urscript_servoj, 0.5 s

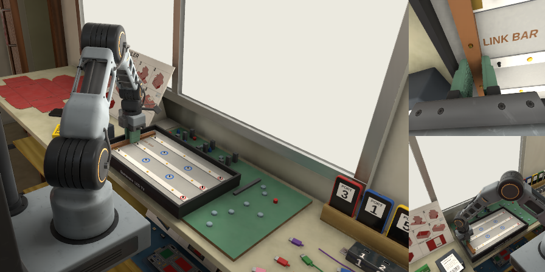R joints -43 42 95 0 43 43, 420 339 55, 0 1 -100, 1 -100 -1, 18. Torso joints 537. Base. Camera -227 -667 698, 63 62 -47, 72 -69 6
servoj([-0.7548, 0.7269, 1.6533, 0.0041, 0.7557, 0.7463])
rq_move(207)
set_torso([0.537])
set_base([0.000, 0.000, 0.0000])

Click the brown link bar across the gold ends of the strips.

servoj([-0.7553, 0.7279, 1.6533, 0.0038, 0.7544, 0.7557])
rq_move(166)
set_base([0.000, 0.000, 0.0003])
